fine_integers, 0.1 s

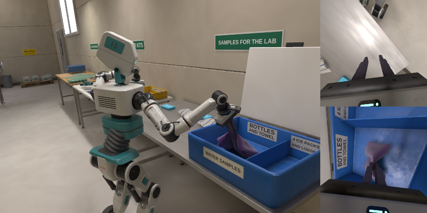R 189 -730 156, 41 -15 -90, -84 31 -44, 9. L 493 266 182, 0 0 -100, -57 82 0, 42. Base. Camera -962 -1156 687, 75 60 -28, 61 -79 -7
18903,-72987,15629,-16180,23233,-5377,909,49301,26576,18189,-9359,29989,22,4221,0,0,0

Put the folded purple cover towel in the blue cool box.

18327,-72739,14835,-16240,23312,-5253,503,49292,26578,18185,-9324,29985,28,4221,2,-5,-2
